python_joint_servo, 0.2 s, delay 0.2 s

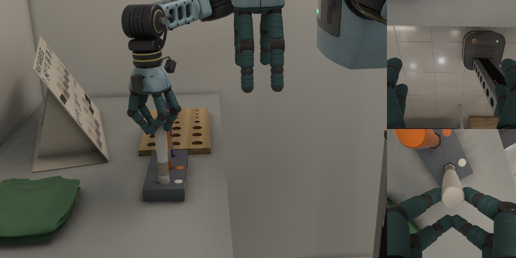R joints 75 7 -82 75 -104 91 97, 475 35 170, -3 2 -100, -87 49 4, 18, tips 18 -16 130, 19 18 131, -19 5 126, -19 -4 126. L joints 114 97 -83 132 -70 115 -51, 293 362 376, 0 0 -100, 0 -100 0, 112, tips 19 66 131, 19 -66 131, -19 -66 131, -19 66 131. Torso joints 791. Base. Camera 362 1048 560, 3 -93 -37, -100 -2 -4
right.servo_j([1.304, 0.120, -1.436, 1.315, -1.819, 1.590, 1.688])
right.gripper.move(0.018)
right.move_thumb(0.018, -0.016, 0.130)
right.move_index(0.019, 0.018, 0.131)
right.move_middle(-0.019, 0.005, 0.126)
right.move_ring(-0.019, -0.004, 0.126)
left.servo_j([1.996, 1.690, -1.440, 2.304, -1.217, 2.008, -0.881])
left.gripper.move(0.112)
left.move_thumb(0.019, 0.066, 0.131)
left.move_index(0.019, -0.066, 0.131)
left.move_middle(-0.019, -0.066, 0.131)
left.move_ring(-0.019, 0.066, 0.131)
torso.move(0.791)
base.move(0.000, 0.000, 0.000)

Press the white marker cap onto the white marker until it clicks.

right.servo_j([1.308, 0.124, -1.433, 1.326, -1.818, 1.593, 1.694])
right.gripper.move(0.003)
right.move_thumb(0.019, 0.014, 0.112)
right.move_index(0.018, -0.028, 0.096)
right.move_middle(-0.019, -0.026, 0.101)
right.move_ring(-0.019, 0.027, 0.101)
left.servo_j([1.997, 1.692, -1.439, 2.306, -1.216, 2.008, -0.881])
